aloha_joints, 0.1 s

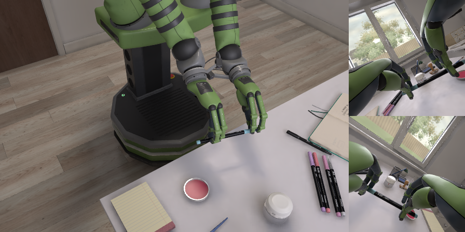R joints 4 39 4 114 31 -45 -38, 730 -271 101, 39 -10 -92, 88 -24 40, 22, tips 15 22 147, 24 58 143, 6 58 144. L joints -49 72 -29 94 22 -47 3, 762 -153 89, 63 -21 -75, -73 17 -66, 7, tips 15 -33 146, 24 -55 143, 6 -56 143. Torso joints 409. Camera 1124 -649 713, -59 38 -71, 54 84 0
[-0.857, 1.254, -0.510, 1.633, 0.383, -0.819, 0.050, 0.06, 0.015, -0.033, 0.146, 0.024, -0.055, 0.143, 0.006, -0.056, 0.143, 0.076, 0.687, 0.061, 1.998, 0.548, -0.787, -0.655, 0.18, 0.015, 0.022, 0.147, 0.024, 0.058, 0.143, 0.006, 0.058, 0.144, 0.409]

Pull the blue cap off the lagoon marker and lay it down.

[-0.857, 1.253, -0.510, 1.633, 0.382, -0.819, 0.051, 0.00, 0.019, -0.055, 0.143, 0.021, -0.041, 0.137, 0.005, -0.047, 0.139, 0.076, 0.687, 0.061, 1.998, 0.548, -0.787, -0.655, 0.18, 0.015, 0.023, 0.147, 0.024, 0.059, 0.143, 0.006, 0.058, 0.144, 0.409]
